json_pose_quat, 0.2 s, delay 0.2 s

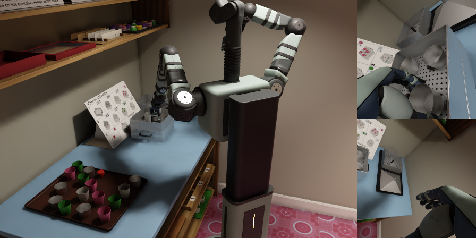R 401 -204 517, -1 0 -100, 100 0 -1, 81, tips 13 -10 103, 18 89 104, 3 90 105, -11 90 102. L 587 146 125, 1 1 -100, -100 -1 -1, 49, tips 13 -8 105, 20 -69 105, 5 -70 106, -9 -34 53. Base. Camera -957 675 863, 84 -36 -42, -41 -91 -3
{"right": {"position": [0.401, -0.204, 0.517], "rotation": [0.005, -0.707, -0.707, 0.002], "gripper": 0.081, "thumb": [0.013, -0.010, 0.103], "index": [0.018, 0.089, 0.104], "middle": [0.003, 0.090, 0.105], "ring": [-0.011, 0.090, 0.102]}, "left": {"position": [0.587, 0.146, 0.125], "rotation": [0.005, -0.709, 0.705, -0.001], "gripper": 0.049, "thumb": [0.013, -0.008, 0.105], "index": [0.020, -0.069, 0.105], "middle": [0.005, -0.070, 0.106], "ring": [-0.009, -0.034, 0.053]}, "base": [0.000, 0.000, 0.000]}

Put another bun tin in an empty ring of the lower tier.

{"left": {"position": [0.588, 0.145, 0.116], "gripper": 0.045, "thumb": [0.013, -0.011, 0.105], "index": [0.020, -0.068, 0.105], "middle": [0.005, -0.068, 0.105]}}
